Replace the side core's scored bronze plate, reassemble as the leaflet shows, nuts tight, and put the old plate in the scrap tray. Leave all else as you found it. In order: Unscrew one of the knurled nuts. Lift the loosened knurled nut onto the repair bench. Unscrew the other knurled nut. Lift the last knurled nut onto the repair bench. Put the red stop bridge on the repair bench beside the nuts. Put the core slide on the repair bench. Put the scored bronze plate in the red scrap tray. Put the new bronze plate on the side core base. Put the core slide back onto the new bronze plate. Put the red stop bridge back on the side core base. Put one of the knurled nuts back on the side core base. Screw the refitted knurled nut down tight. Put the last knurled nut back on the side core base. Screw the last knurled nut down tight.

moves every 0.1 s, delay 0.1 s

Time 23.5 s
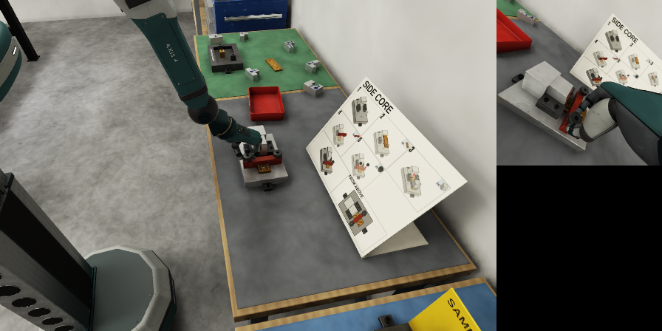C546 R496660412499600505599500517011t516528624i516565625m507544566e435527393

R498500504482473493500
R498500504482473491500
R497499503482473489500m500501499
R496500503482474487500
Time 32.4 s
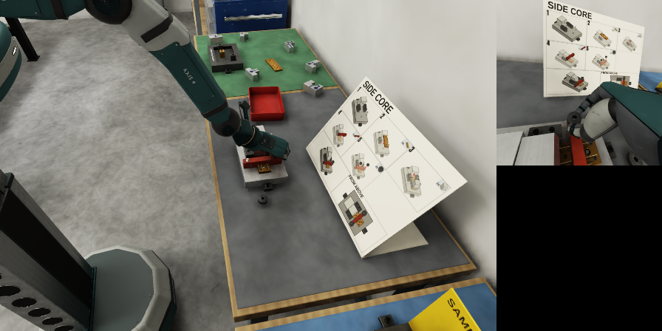C546 R519662416518587545593500463009t514529624i515564625m507543571e437542390

R503498504485484504500t506537483i508461480m500500497
R503498504483482504500t506539481i508459478m500500497
R502498504483481503500m500500497
R501499504484480501500i508460478m500500497
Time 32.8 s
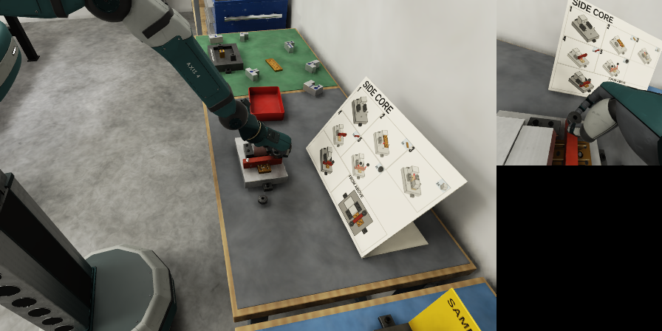C546 R519662416506595530598500482010t514529624i515564625m507543567e437541391

R501499504484479500500
R501499504484479499500m500501498
R500499505485479498500
R499499505485479497500
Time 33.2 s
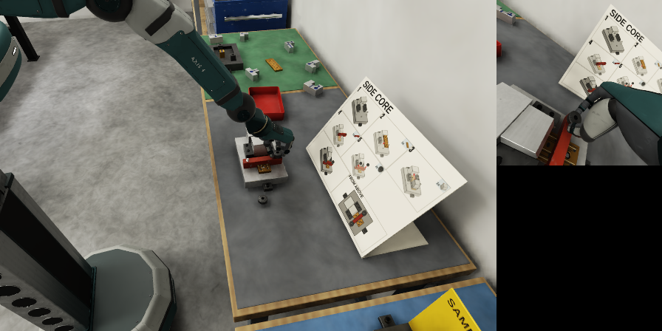C546 R519662416499600508599500512009t515529624i515564625m507544564e436542392

R499499505486479496500
R498499504486479495500
R498499504486479493500
R497500504486479492500
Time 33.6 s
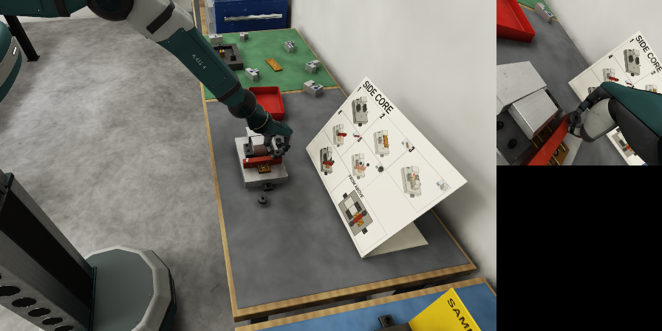C546 R519662416506599488591500540010t514530624i515564625m507544563e436542394

R497500504489484493500
R498499503494492497500
hold
hold
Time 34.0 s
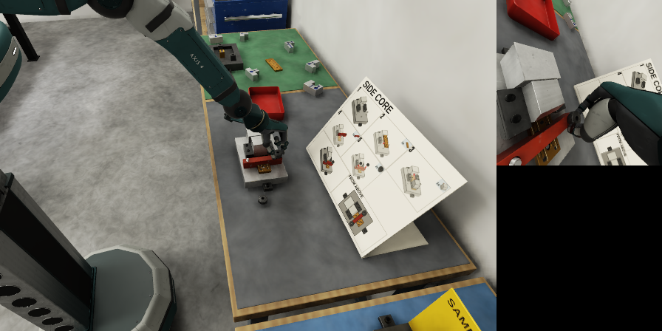C546 R519662416518595476581500559010t514530624i515564625m507544563e436541395

Rt506531487i506469486
Rt502511497i502489497
Rt500499500i500501500
Rt500497500i500503500
R499500501500500500500t500496500i500505500
Rt502484500i501517500m500499505
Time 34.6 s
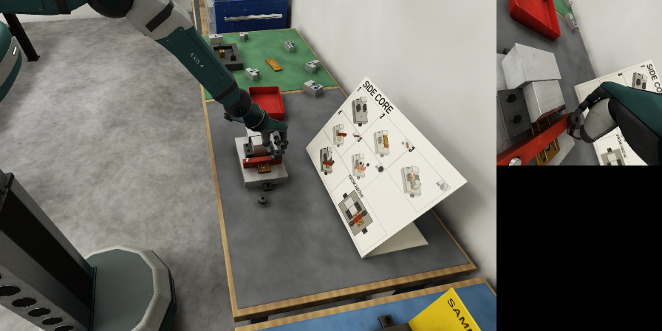C546 R519661417518595476580500560014t513526624i515566625m507544563e436541395

Rt502484500i500515500m500500506
Rt501490500i500508500m499500507
Rt501498500m499500506
Rt500502500m500500505
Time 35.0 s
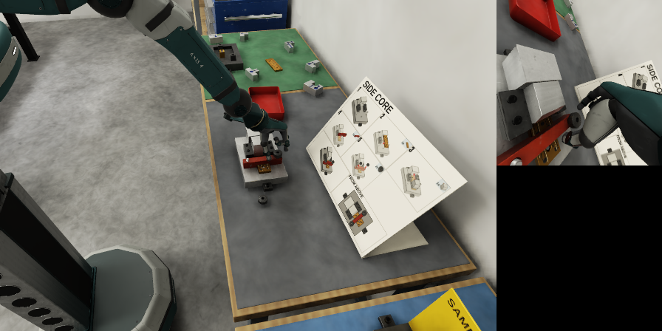C546 R519661417518595476580500560036t515512624i515581625m507544569e436541395

R500499500501501500500m500500503
R501499499506508503500t500501500
R502499498511515507500
R502500497513519508500
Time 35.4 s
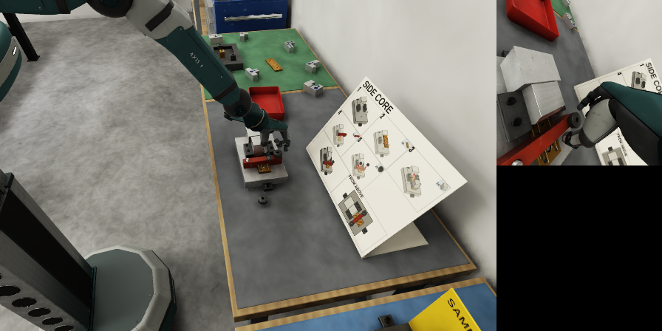C546 R519661417515596478583499556034t515513624i515580626m506544574e436541395

R501500497514520507500
R501500497514521505500
R501499497514520504500
R501500498509512502500
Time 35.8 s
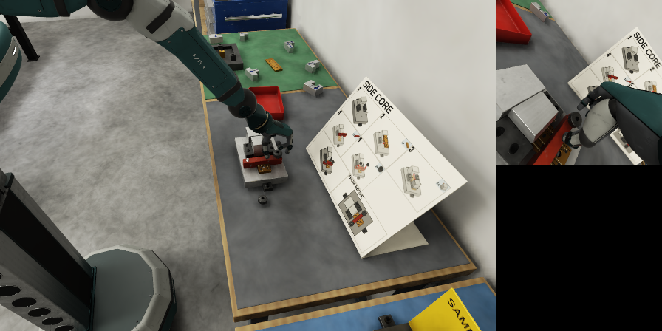C546 R519661417502600496596500530034t515513624i515580626m506544574e436542393

hold
R500500500500500500500
R500499500500500500500
hold
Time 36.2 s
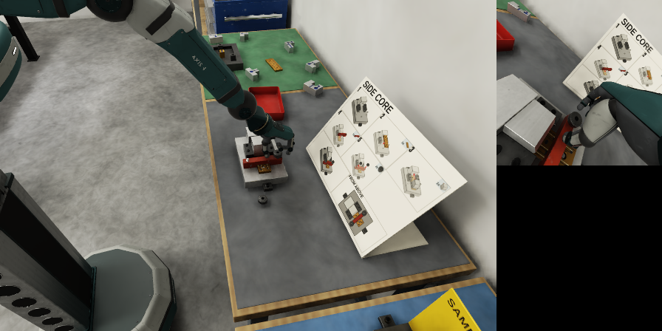C546 R519661417500600503598500519034t515513624i515580626m506544574e436542393

R497500500
R486500503501500500500
R476499507
R477499507501500501500
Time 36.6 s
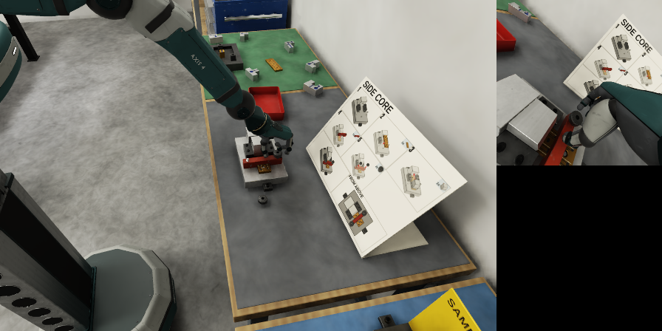C546 R517661417500600504598500519034t515513624i515580626m506544574e436540393

R483500504501500501500
R486501498i500494500
R487501493i499493500
R491500488499500500500i499492499
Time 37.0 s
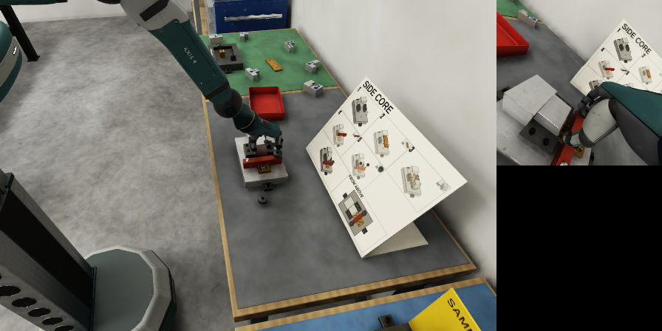C546 R510661419500600505598499519036t515513624i516585626m506544574e436535395

R496500484498500500500i498493499
R502500481i498496499
R507500482498501500500i498500500
R512501487i498504500
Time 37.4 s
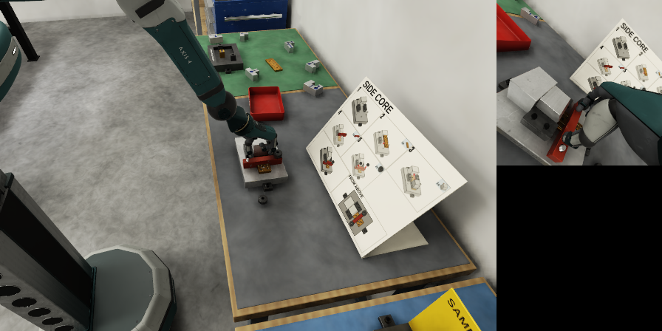C546 R507661415500600503598499519030t515513624i516574625m506544574e436533393

R515501493i498507501
R515501500i498509501
R513501506i499511501
R509501511i500511500
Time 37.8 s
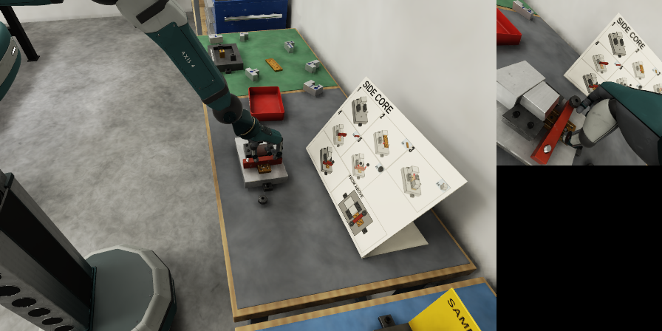C546 R511661411500600502598500518030t515513624i514573625m506544574e437535391

R504501517501499501500i500510500
R499500519i501505500
R494500517502499500500i502499501
R490500512i503495501
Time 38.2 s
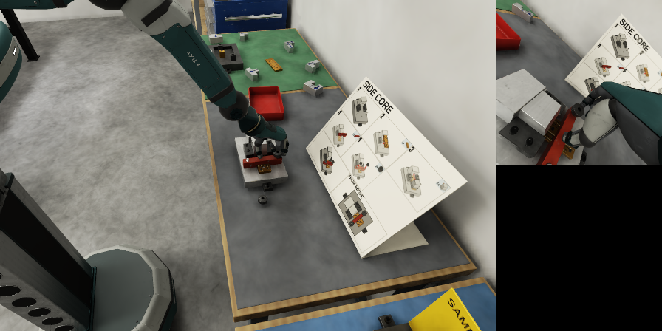C546 R514661416499600503598500519038t515513624i512588625m506544574e436537393

R488500505501500500500i502493501
R488500499i502492500
R488500494i501491500
R491500489499500500500i500490500
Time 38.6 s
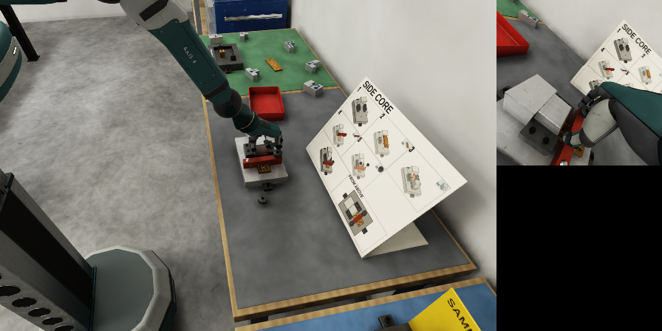C546 R509661419500600505598499519037t515513624i516587626m506544574e436535395

R496500484498500500500i499492500
R502500482
R508500483498501500500
R512500488i497504500
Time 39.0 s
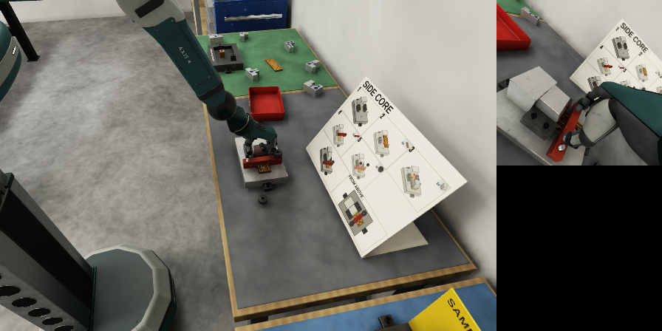C546 R507661414500600503598499520030t515513624i517574626m506544574e436533393

R514500493i497507500
R515500500i497510500
R514501505i498513500
R511500511501500500500i499514500
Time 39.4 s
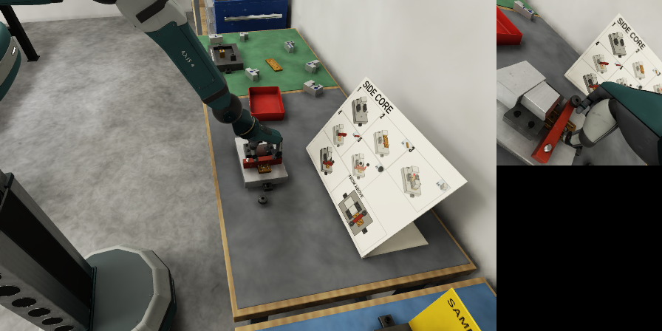C546 R511661411500600502598500519029t515513624i514571625m506544574e437535391

R506500516i500513500
R499500520501499500500i501507500
R493500518502499500500i502501500
R490499511i502497501
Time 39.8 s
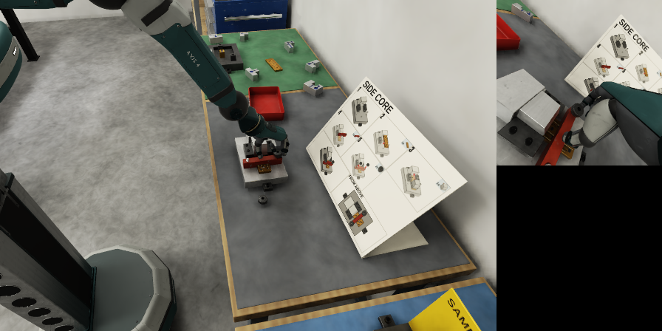C546 R514661416500600503598500519038t515513624i513588625m506544574e436537393

R489499504501500500500i502494501
R488500499i501493501
R488500494i501491500
R491500489499500501500i500490500
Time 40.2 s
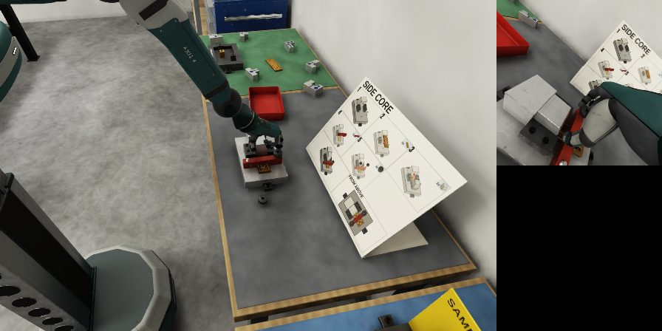C546 R509661419500600505598499519038t515513624i516588625m506544574e436534395

R496500484498500501500i499491500
R502500481498501500500i498494500
R508501482
R513501487499501500500i497502500
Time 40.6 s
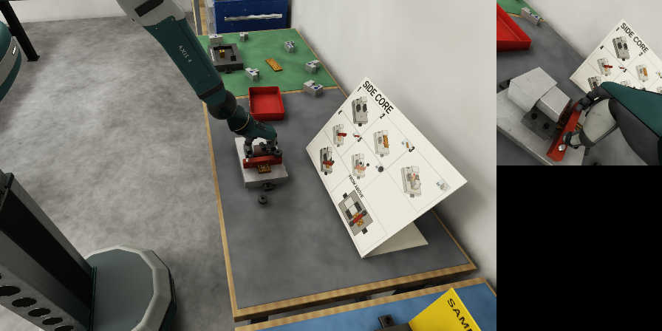C546 R507660414500600503598500520031t515513624i517574625m506544574e436532393

R515501493499500500500i497506500
R515500500i497509500
R515500506i498512500
R520500513501500500500i499514500
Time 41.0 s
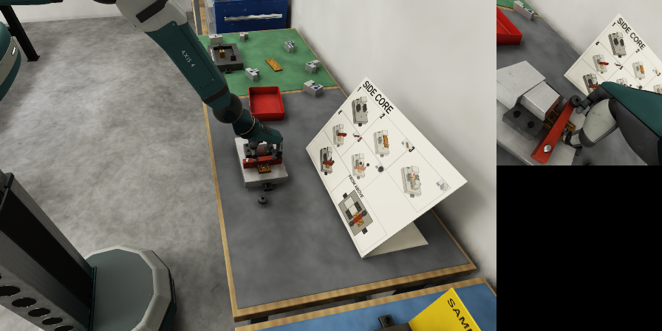C546 R511660411500600502598500519029t515513624i514571625m506544574e437534391

R524500519i500513500
R517500516i501508500
R506500506500500500500i501499501
R501499499i501495501
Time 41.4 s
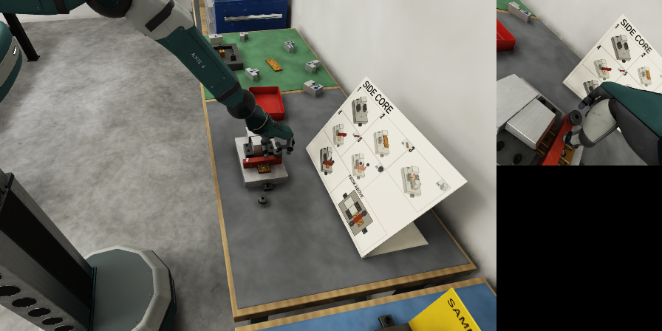C546 R519661417499600503598500519036t515513624i514585625m506544574e436541393

hold
hold
hold
R490500498
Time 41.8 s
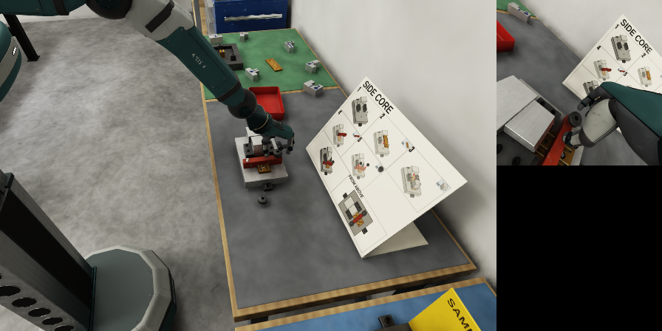C546 R519661417499600503598500519034t515513624i515581626m506544574e436541393

R481500497
R482499503501500500500
R488500509
R489501509501500501500i501494500
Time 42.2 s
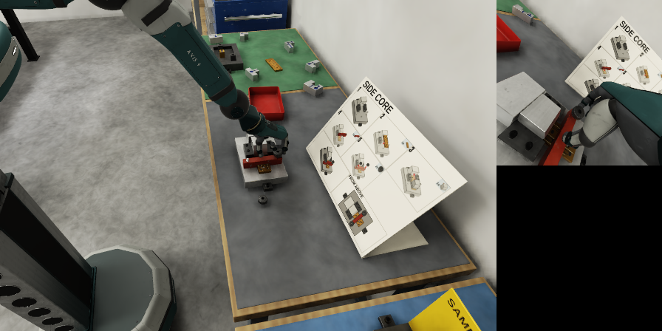C546 R514660416500600504598500519037t515513624i514586626m506544574e436537393

R488500506i501491500
R487500500i501490499
R487500495i500490499
R490500490i500491499
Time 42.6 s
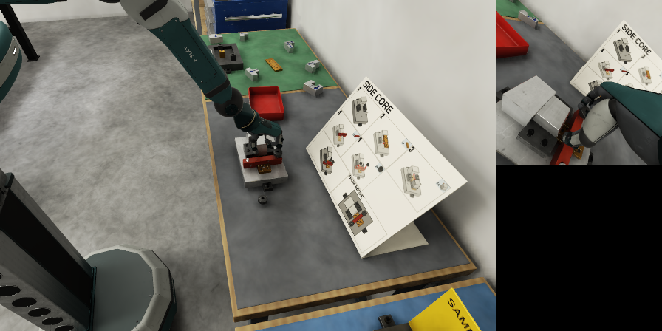C546 R510660419499600505598500519036t515513624i516584626m506544574e436534395

R494500486499501500500
R500501483498500500500i499497500
R506500484i498501500
R510500488499501500500i498504501
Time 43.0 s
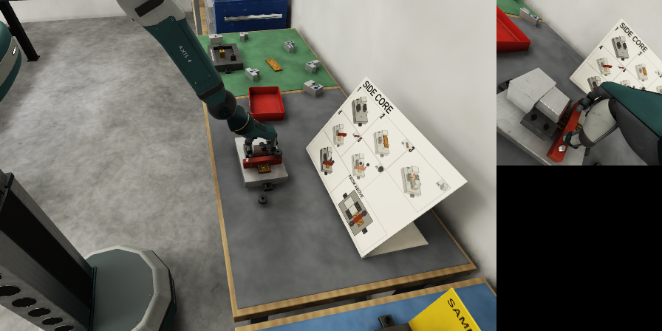C546 R507660415500600503598500519030t515513624i517573624m506544574e436532393

R513500492499501500500i498507501
R514501497i498510501
R514501502i499513501
R512501508500500500500i499514501
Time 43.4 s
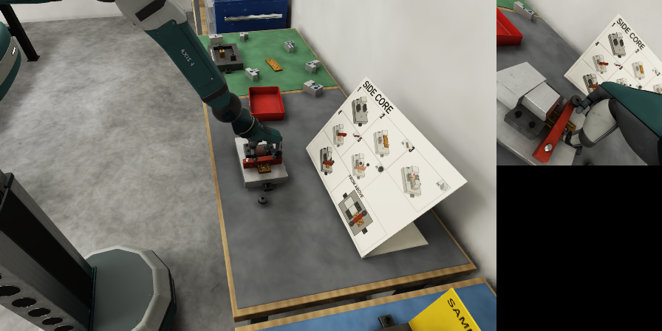C546 R511660411500600502598500518029t515513624i515570625m506544574e437534391

R508500513501500500500i500512500
R502500517501499500500i502507500
R496500518501499500500
R493500513502500500500i502498500
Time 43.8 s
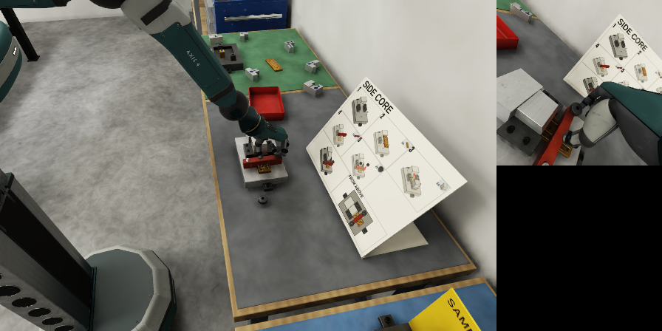C546 R514660415500600503598500518037t515513624i513587625m506544574e436536393

R491499508i501495500
R489500504i501494500
R488500501i501493500
R490500500i500492500
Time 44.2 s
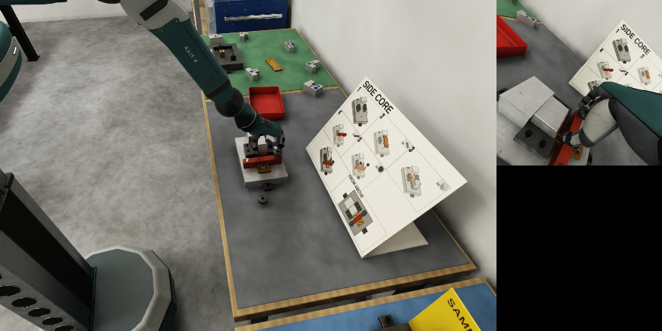C546 R511660419500600505598499519037t515513624i516587625m506544574e436535395

R495498501i499492500
R499492502i499497500
R503487501i499500500
R518490495499500500500
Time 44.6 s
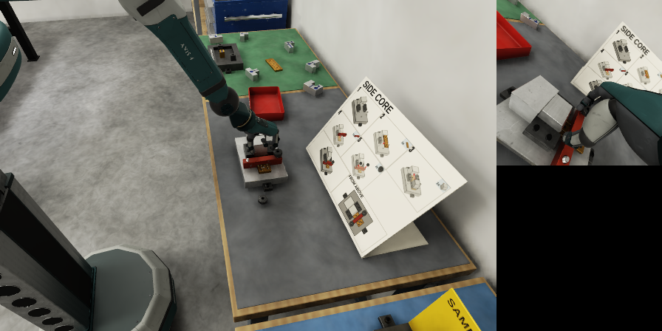C546 R508659419499600505598499519033t515513624i516579625m506544574e435532395

R533498489498500500500i500502500
R529508491498500500500i500501500
R517513497
R505510500
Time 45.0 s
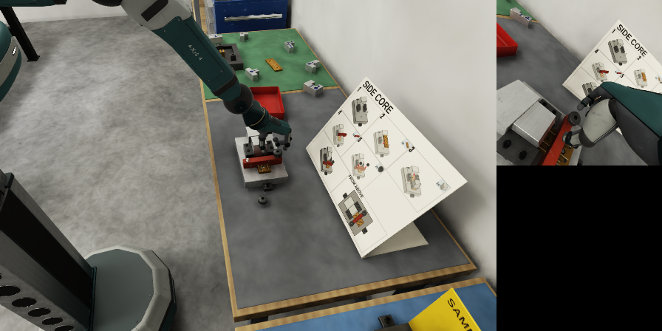C546 R518658417499600503598500519033t515513624i515580625m506544574e436537393

hold
hold
hold
R491500498
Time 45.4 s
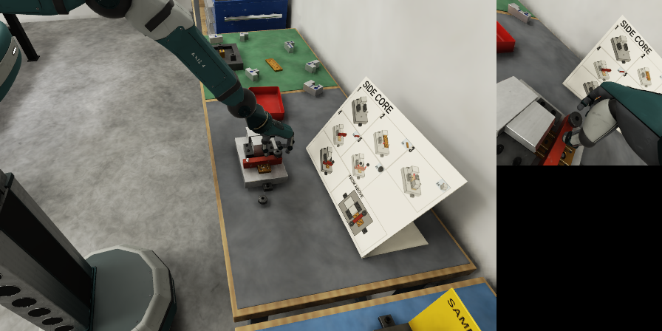C546 R519660417500600503598500519033t515513624i515580625m506544574e436541393

R481500497
R481499503501500500500
R487500509
R488501509501500501500i501494500
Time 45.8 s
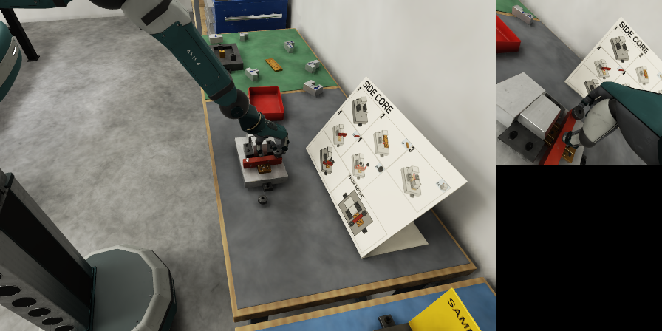C546 R514660416500600504598499519036t515513624i514586625m506544574e436536393

R485501504i501492500
R485500496i501490500
R487500490i500489500
R490501491i499491500
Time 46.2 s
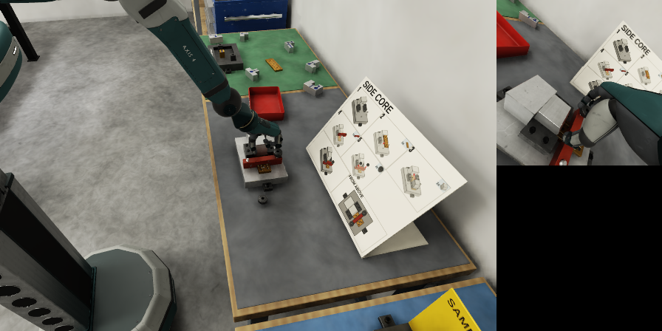C546 R509660419500600505598499519036t515513624i517584625m506544574e436534395

R492500494i498494500
R496492498i499501500
R503486500i499504500
R523490500499500500500
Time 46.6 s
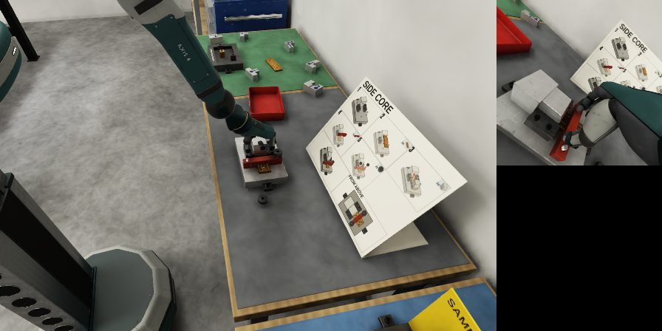C546 R506659416500600505598500519031t515513624i516576625m506544574e436530394

R542499499i500503500
R536508499499500500500
R519513500
R505510500
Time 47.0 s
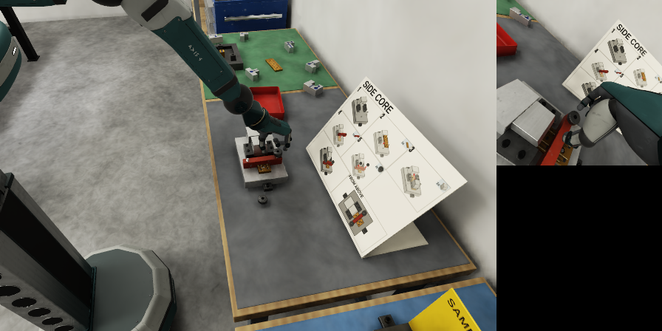C546 R518658416499600503598500519033t515513624i515580625m506544574e436537393

hold
hold
R501500498509512501500t500505500i500495500
R500501497518524501500
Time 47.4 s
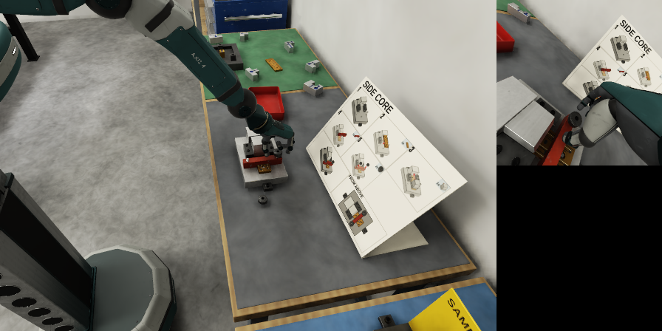C546 R519660416500600503598500519033t515513624i515580625m506544574e436541393

R498501496523529499500t500505500i500495500
R497501496524528497500t500504500i500495500
R497502496525527495500t500504500i500495500
R497502496524524493500t500504500i500495500
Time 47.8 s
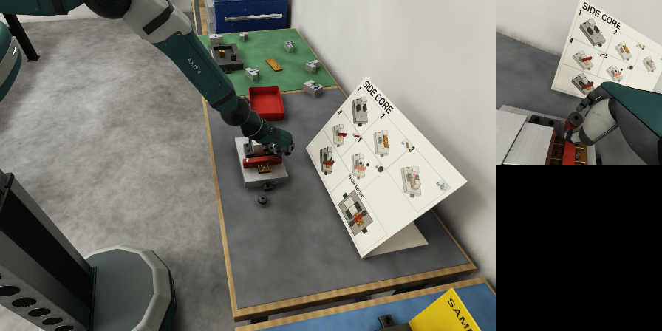C546 R519660416507595532598499481025t515519624i515574625m506544574e437540391

R498502497515514495500t500504500i500495500
R499501498506505498500t500504500i500495500
Rt500504500i500495500
Rt500504500i500495500
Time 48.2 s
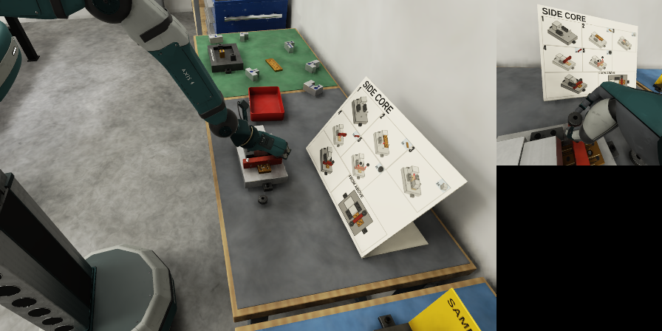C546 R519661416522584549591500459017t515523624i516568626m506544574e437542390

Rt500505500i500499500
Rt500505500
Rt500503499i500494499
R501500500498499501500t500508498i501488497m500500498
R502499501491492503500t501514496i502482495m500500497
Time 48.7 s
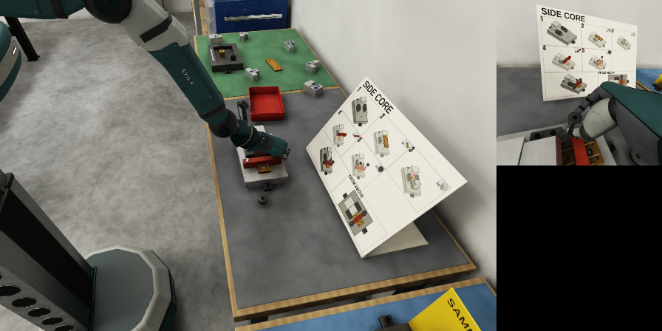C546 R519661416522584549591500459013t515527625i515567626m506544574e437542390

R502498503483484506500t501515496m500500497
R502498504479478506500t501517495i503483495m500500497
R502498504479477505500m500500497
R501498504480476502500m500500497
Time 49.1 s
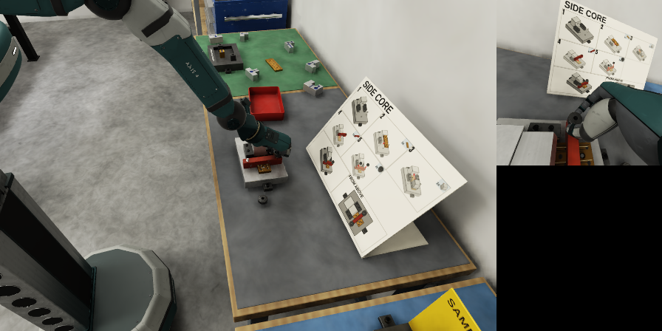C546 R519661416508594534598499478011t516528624i515564626m506544570e437540391

R501499504480475500500m500500497
R500499504481474499500
R499499504482475498500t501515496m500500497
R499500503482475496500
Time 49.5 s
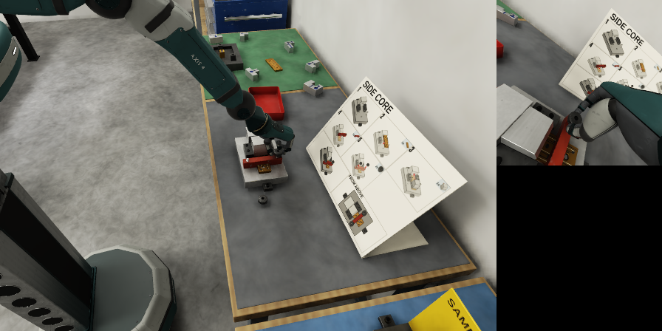C546 R519660416500600506599499514011t516528624i516564626m506544567e436541393

R499500503483475494500m500500497
R498500503483475492500
R497500502483475490500
R497500502483476488500m500501499
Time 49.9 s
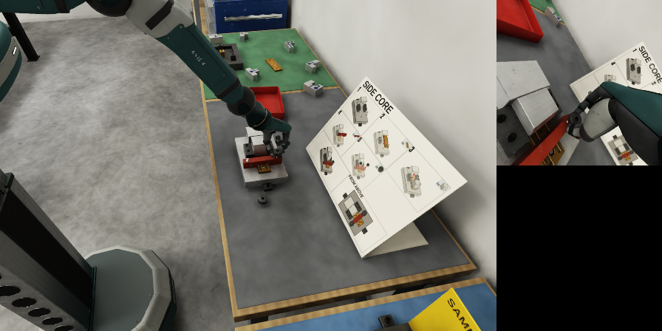C546 R519660417510598483587500549011t516528624i516564626m506544564e436540395

R497500502484478487500
R498499501490486491500
R499498500
hold
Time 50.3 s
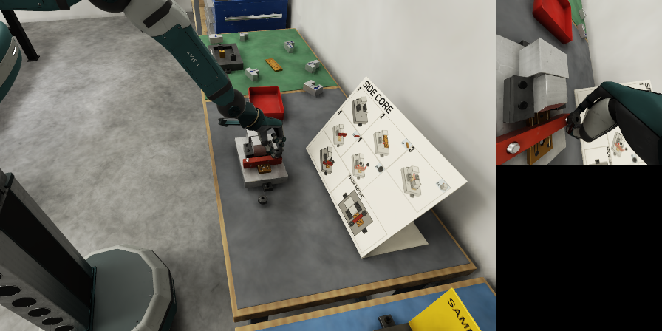C546 R519660417533589469569500572012t516528624i516564626m506545563e435539396

hold
hold
hold
R501496497501502501500
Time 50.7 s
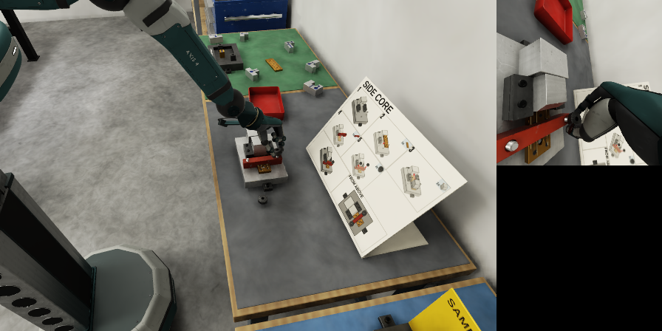C546 R519659417533589469569500573012t516528624i516564626m506545563e435539396

R502492493502504501500t501515496i501484495
R505492483506510503500t501514496i501485495
R509495473510517505500
R511498467513521506500
